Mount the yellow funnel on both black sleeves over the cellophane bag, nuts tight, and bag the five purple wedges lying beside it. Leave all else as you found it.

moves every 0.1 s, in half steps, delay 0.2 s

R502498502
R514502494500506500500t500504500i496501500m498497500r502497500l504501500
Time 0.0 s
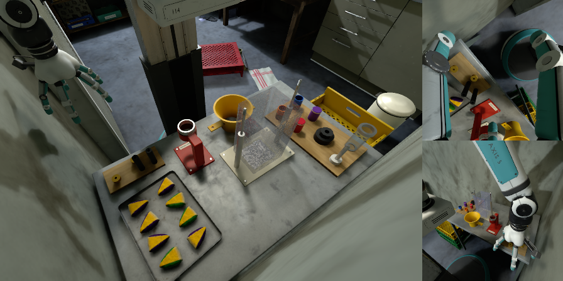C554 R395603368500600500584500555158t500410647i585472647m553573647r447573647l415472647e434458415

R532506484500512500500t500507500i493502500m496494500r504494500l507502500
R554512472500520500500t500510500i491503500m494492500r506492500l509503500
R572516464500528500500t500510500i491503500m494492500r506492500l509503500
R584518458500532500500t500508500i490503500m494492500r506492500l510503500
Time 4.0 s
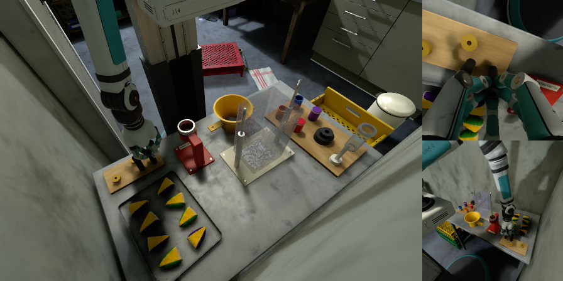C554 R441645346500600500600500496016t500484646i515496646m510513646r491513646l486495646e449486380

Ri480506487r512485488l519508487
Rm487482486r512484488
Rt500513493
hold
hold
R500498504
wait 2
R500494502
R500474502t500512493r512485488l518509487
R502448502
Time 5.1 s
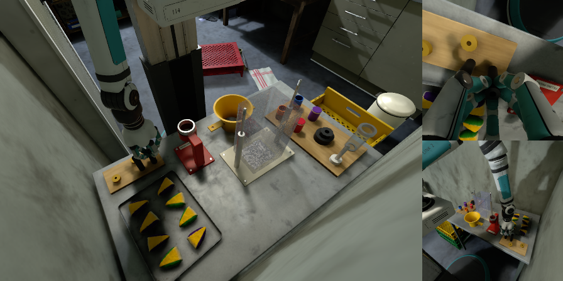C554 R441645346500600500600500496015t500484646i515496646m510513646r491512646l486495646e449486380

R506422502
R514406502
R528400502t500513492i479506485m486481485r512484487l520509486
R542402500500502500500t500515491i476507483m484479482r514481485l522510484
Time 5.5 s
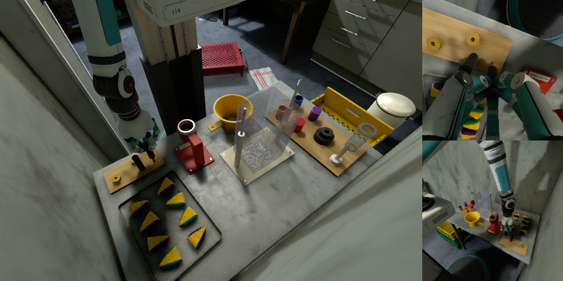C554 R442632346500600499600500496015t500484646i515495646m510513646r491513646l486495646e451478385

R550406500500502502500t500517489i473508480m483477479r516479482l525511481
R554408500t500518488i472508479m482475478r517478480l527511479
R558408502
R560410504500502500500i471508478m481475477r517477480
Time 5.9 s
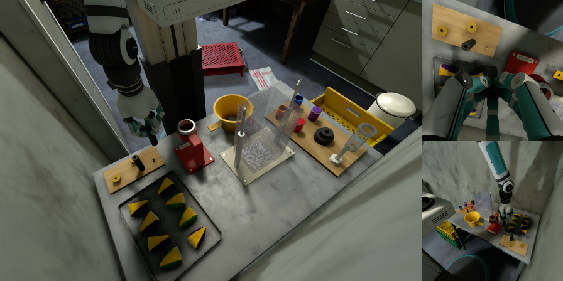C554 R451611345499600499600501495015t500485645i514496646m510513646r491512645l486495646e458463397

R566418506t500519488i471509478l528512479
R574426510500500500500i470509477m480474476r517476479l528512478
R584438514
R590448518
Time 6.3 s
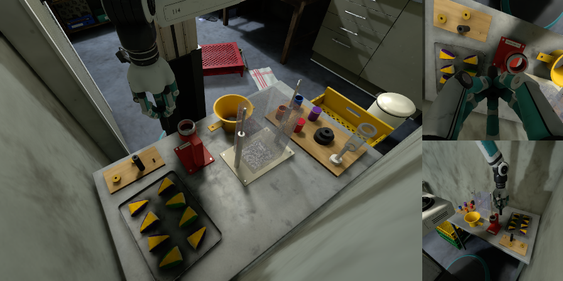C554 R465593346498600499600502494015t500485645i514496646m510513646r491512645l486495646e466453411

R594456522
R596460524502500498500
R594460524
R594462522
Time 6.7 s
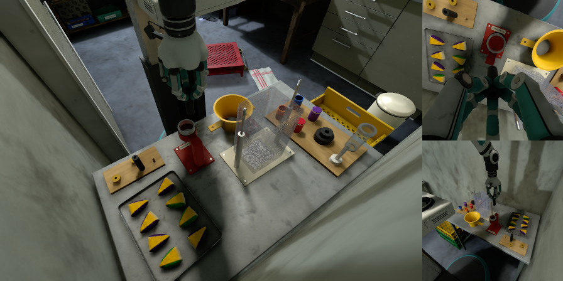C554 R485582350497600499600502495015t500485645i514496646m510513646r491512645l486495646e472448422

R596462522
R596462524
R594462524502498496500
R594462524
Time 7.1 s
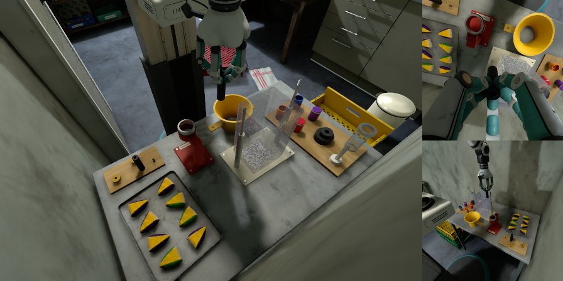C554 R507574355498600499600502495015t500485645i514496646m510513646r491512645l486495646e477447428

R594462524
R596462524
R596464524
R596466524
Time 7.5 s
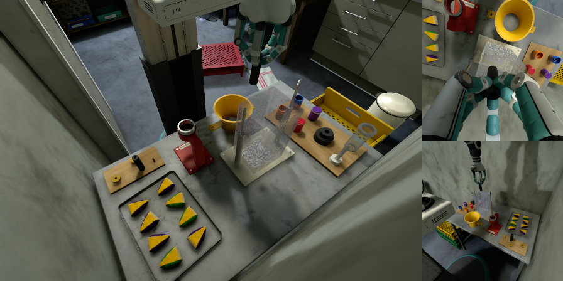C554 R528566360499600500600501495015t500485645i514496646m510513646r491512645l486495646e482446431

R594476522
R590488522
R572502518
R550510512500498496500t501518488i471508477m480475476r518477479l527513478
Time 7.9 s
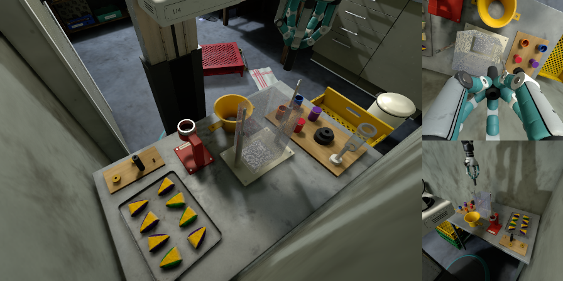C554 R549560365499600500600501495015t500485645i514496646m510513646r491512645l486495646e488448431

R524508506
R504502502500500498500
hold
R496498500t501519488i470508477m480473475r518476478l528513477
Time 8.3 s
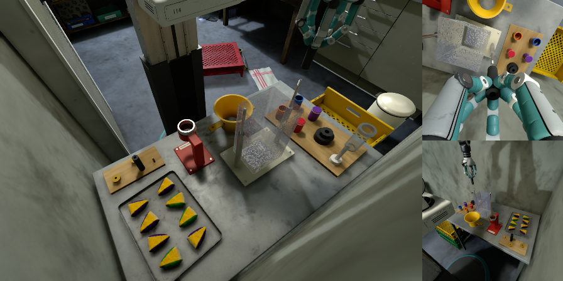C554 R559562367500600500600500496015t500485645i514496645m510513646r491513645l486495645e494450429

R498500500
R498514498
R496528498
R496534498
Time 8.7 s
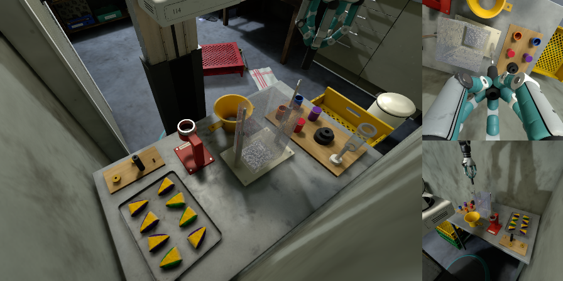C554 R559562367500600500600500496015t500485645i514496645m510513646r491513645l486495645e494450429

R498534498
R496526500t501518489m480474475r518476479
R496518500
R496514500
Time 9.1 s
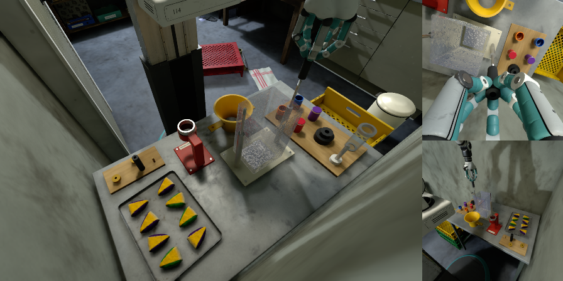C554 R559570367500600500600500496015t500485645i514496645m510513646r491512645l486495645e497452426

R496512500
hold
R496500502
Rt501518488r517477479l527513478
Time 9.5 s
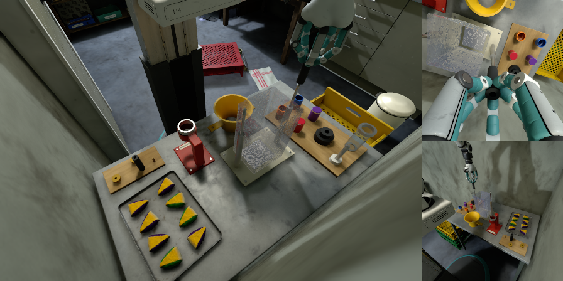C554 R559573366500600500600500496015t500485645i514495645m510513646r491512645l486495646e498453425

hold
R498498500t501518489i471509478r517477480
hold
R496508500t501518489i470509477r518476479l528513478
R496526500
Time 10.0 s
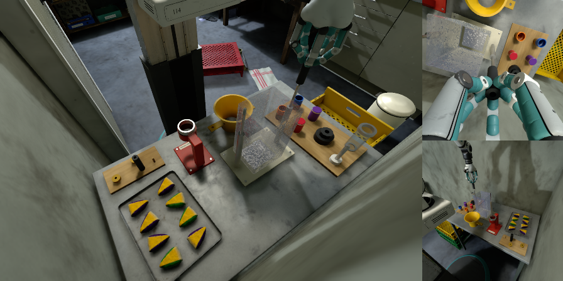C554 R559573367500600500600500496015t500485645i514496645m510513646r491513645l486495646e498453425

R496546500
R498562500
R496570500
R496568500t501518489i471508478r517477480l527513478
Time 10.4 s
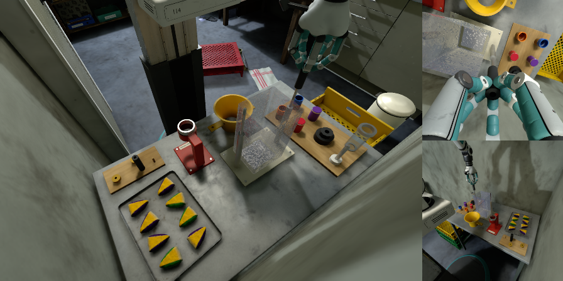C554 R559579366500600500600500496015t500485645i514496645m510513646r491512645l486495646e500455423

R496558500t501518489m480475476
R496544500t501517489
R496526500t501517489
Rt501517489
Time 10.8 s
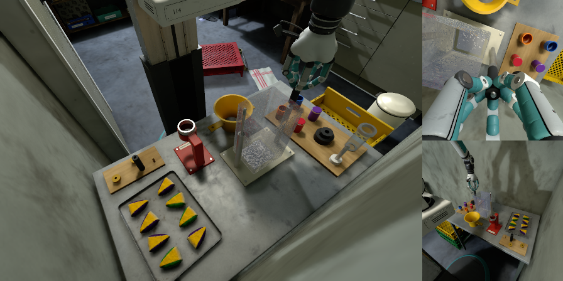C554 R559594366500600500600500496015t500485645i514496645m510513646r491512645l486495646e506460417

Rt501518489m480474475
Rt501518489i471509477r517476479
Rt501518489
Rt501509495i484505490m489486489r509487491l515507490
R498500500t500499500i499500500m500499500r501500500l501500500
Ri500499500m500501500r500501500l499500500
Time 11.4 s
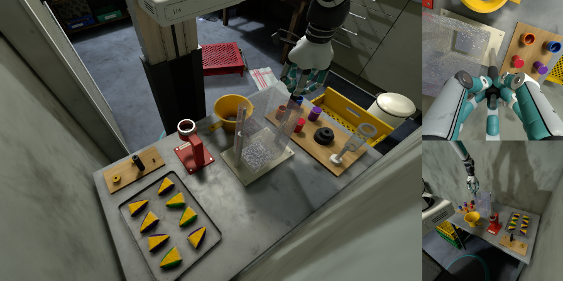C554 R559597366500600500600500496016t500484646i515495646m510513646r491513646l485495646e507462416

R496502500i500500499
R496488500t500500499i500500499m500500499r500500499l499500499
R496462500t500499499i500500499m500500499r499500499
R496438500t500495500i504498500m502503500r497504500l495499500
R494428502t500490501i509497500m505508500r493508501l491498501
R484436500t500488501i513496500m507511500r492510501l488496501
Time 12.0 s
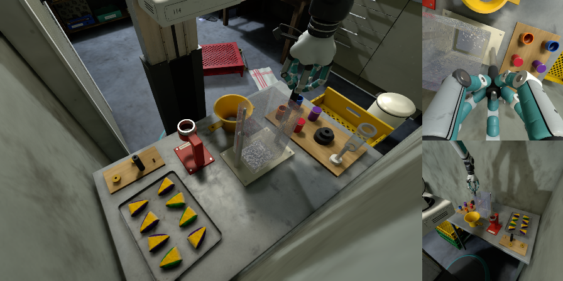C554 R559592366500600500600500496020t500482645i518495646m512515646r490514645l484494645e506460417

R466454496t500491501i510497501r494508501l490497501
R442476490502498500500i506498501m503505501
R418494486t500498500
R402510482t500499500r499501500
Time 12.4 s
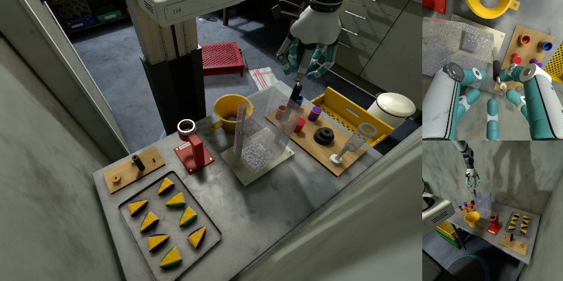C554 R554581366500600500600500496045t500470646i529491646m518525646r482524647l472491647e499455422

R396518482500498500500
R396522482
R396524482
R396526480500500500500
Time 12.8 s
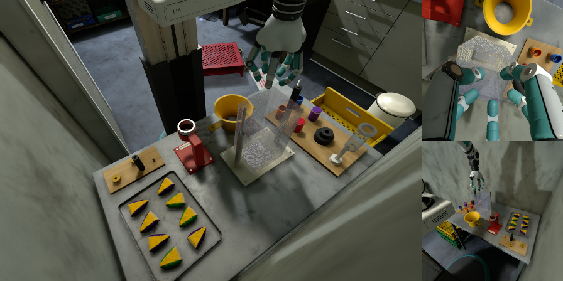C554 R531584361501600501600499498048t500468646i530490647m519526647r481526647l470490647e489451422

R396526480
R396528480
R396528480
R398528478
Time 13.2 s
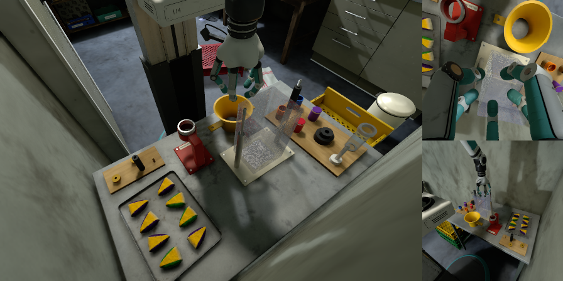C554 R512589357501600501600499498048t500468646i530490647m519526647r481526647l470490647e484451420

R398528480
R398528480500502502500
R398528478
R398528478
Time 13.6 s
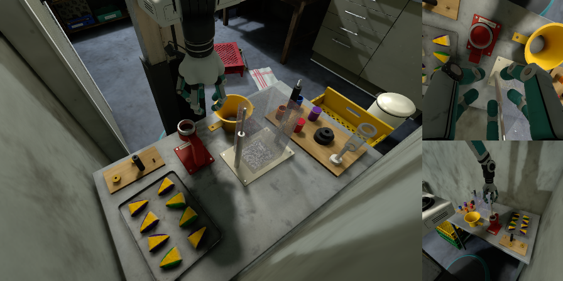C554 R487596352501600501600499497048t500468646i530490647m519526647r481526647l470490647e475453412

R398530478
R400530478
R400532478
R402536480498502502500
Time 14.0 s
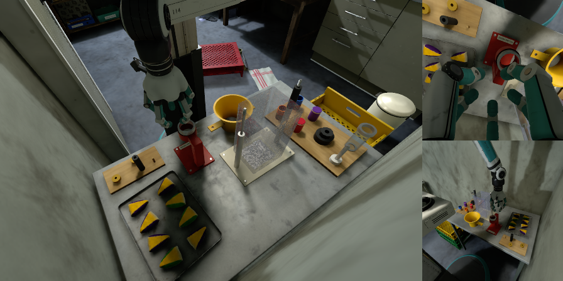C554 R465603346501600502600499497048t500468646i530490647m519526647r481526647l470490647e466457404

R404540482
R406542480
R408546480498500502500
R422552486
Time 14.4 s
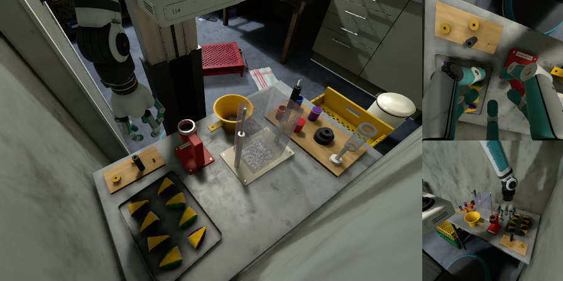C554 R447611342501600501600499496048t500468646i530490647m519526647r481526647l470490647e458462399

R444556492
R468558494
R488558498
R500544502
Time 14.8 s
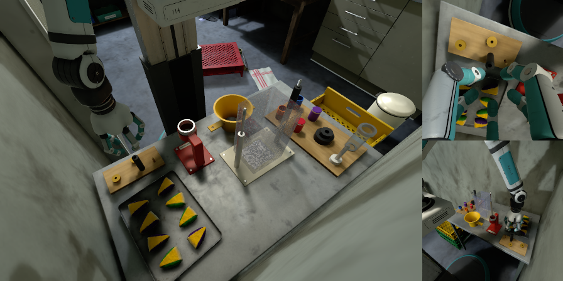C554 R432623339501600501600499496048t500468646i530490647m519526647r481526647l470490647e448472391

hold
hold
R500496504
hold
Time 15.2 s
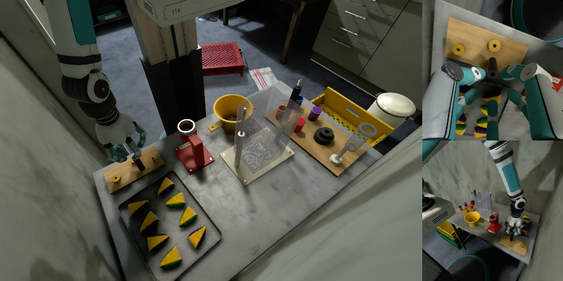C554 R431630339500600501600500496048t500468646i530490647m519526647r481526647l470490647e446479386

R500506502t500503500i497501500m498496500r502497500l504501500
R500522502t500507500i493502500m496493500r504494500l507502500
R500538502t500509500i490503500m494491500r506492500l510503500
R500550502t500511500i489503500m493491500r507491500l511504500
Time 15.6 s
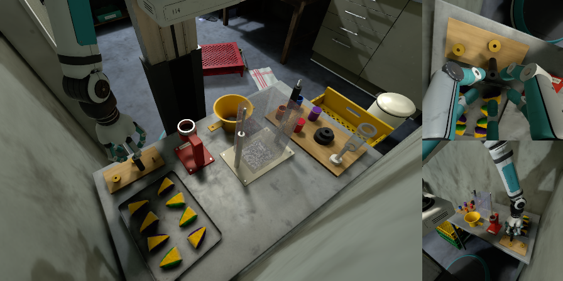C554 R431632339500600500600500496044t500470646i529491647m518525647r482524647l472491647e445479386

R500552502t500511500i489503500m495493500r507491500
R500544504t500505500i494502499m496495499r504495499l506502499
R500528502t500504500i495502499m497496499r503496499l505501499
R500512504t500505497i493502496m495492495r504494496l508502496
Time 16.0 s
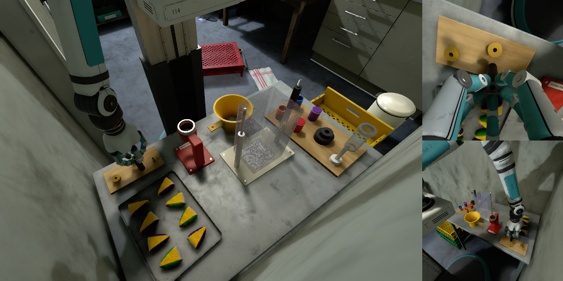C554 R431642339500600501600500496020t500483647i517494647m511515647r489515647l483495647e444487381

Rt500511494i485505491m490486490r509487491l515505491
Rt500514491i480506487m486481486r513482487l520508487
Rt500514491i480506487r512483487l520508487
Rt500515491i479506486m486481485r513482486l521509486
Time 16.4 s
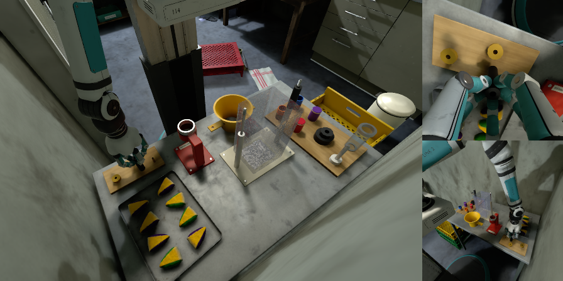C554 R431645339500600500600500496016t500485646i515495646m510513646r491513646l485494646e443490379

Rt500516490i477506485m485480484r514481485l522509484
Rt500517489i476507483m484479482r515480483l523510483
hold
Rm483479482r515479483l523510483
Rt500517489i475506483m483478481r515479482l524511482
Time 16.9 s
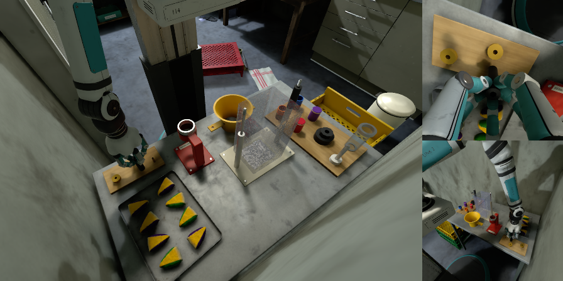C554 R431645339500600500600500496015t500485645i515496645m510513646r491513646l486495646e443490379

R500484502t500518489m482478481r516478482
R500460502
R504434502
R510416502
R528408502
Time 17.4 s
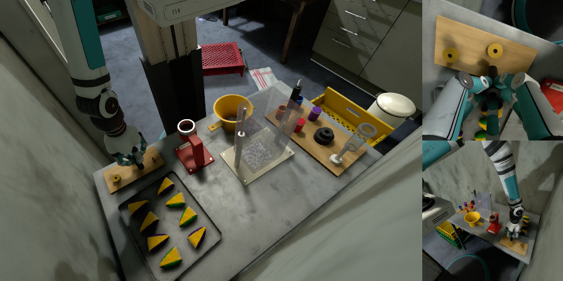C554 R431640339500600500600500496015t500485645i515496645m510513646r491513646l486495646e445484383

R550408502
R568412502
R578418502
R580422502
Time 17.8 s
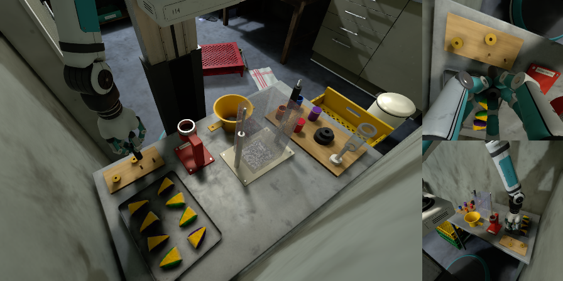C554 R437623339500600500600500496015t500485645i515496645m510513646r491513646l486495646e450473390

R580422502
R580422502500502500500
R580424502i475505483m482479481r515479482l523512482
R580424502
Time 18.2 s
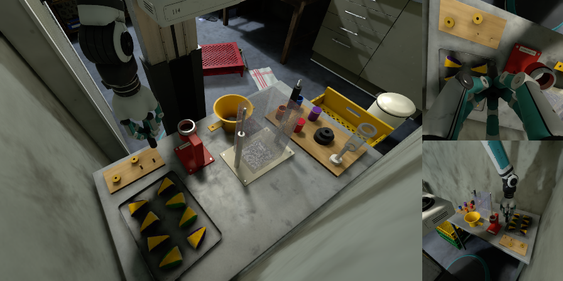C554 R456603339499600500600501496015t500485645i515496645m510513646r491513646l486495646e463459402

R580424502
R582426504
R582428504
R584428504
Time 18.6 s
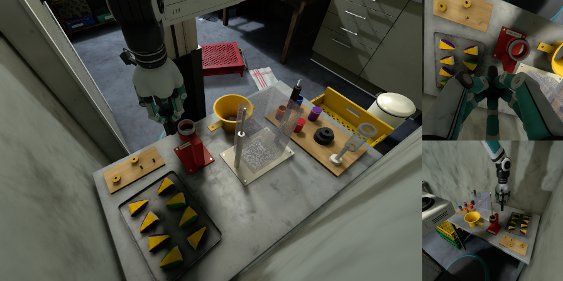C554 R472589339499600500600501495015t500485645i514495645m510513646r491513646l486495646e469454410

R584426504
R584428504500500498500
R584430504
R584440504
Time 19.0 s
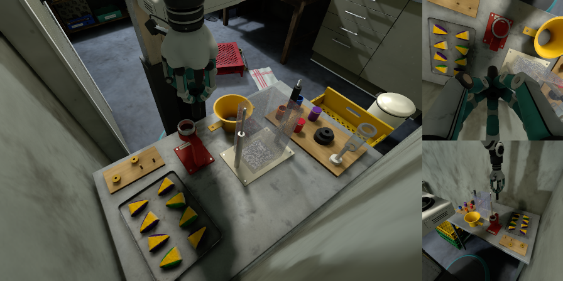C554 R490574339499600500600501495015t500485645i514495645m510513646r491513646l486495646e474449419

R582456504
R572480504
R560502502500498498500
R538510502
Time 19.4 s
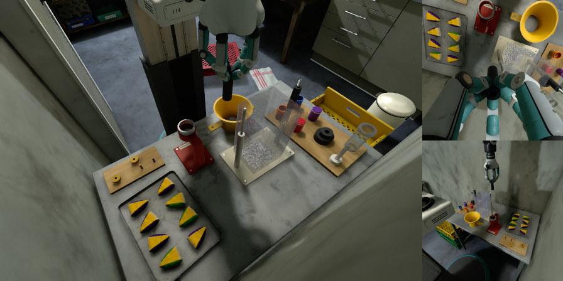C554 R511561340499600500600501495015t500485645i514495645m510513646r491513646l486495646e480449423

R514506502t500518488i475505483l523513482
R500500502
hold
Rm481478480r516478482l524513481
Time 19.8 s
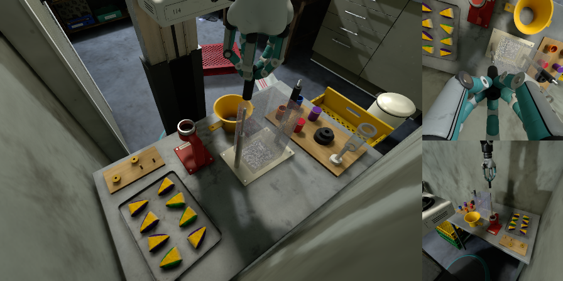C554 R518562340500600500600500496015t500485645i514495645m510513646r491513646l486495646e482449422

hold
hold
R496500500
hold
R496498500
